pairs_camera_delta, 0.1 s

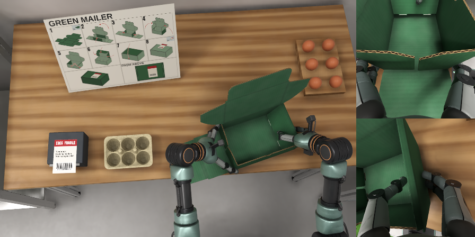R 381 49 1315, -33 -18 93, 94 -8 32, 33, tips 0 -26 146, 12 21 146, -12 26 148. L 176 102 1319, 72 -4 69, 28 93 -24, 126, tips 0 86 139, 12 -92 135, -12 -82 141. Base. Camera 1322, 0 -29 -96

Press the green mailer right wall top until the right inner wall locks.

R: position x=-1 y=+0 z=+1 rotation rx=-0.2 ry=-0.2 rz=+0.1 grip=-15 thumb thumb_x=+0 thumb_y=+0 thumb_z=-1 index index_x=+0 index_y=+0 index_z=+1 middle middle_x=+0 middle_y=-5 middle_z=-1 | L: position x=-1 y=-11 z=+4 rotation rx=+0.4 ry=+0.4 rz=+3.0 thumb thumb_x=+0 thumb_y=-12 thumb_z=+6 index index_x=+0 index_y=+3 index_z=+1 middle middle_x=+0 middle_y=+15 middle_z=+6 | base forward=+0 left=+0 turn_left=+0.0
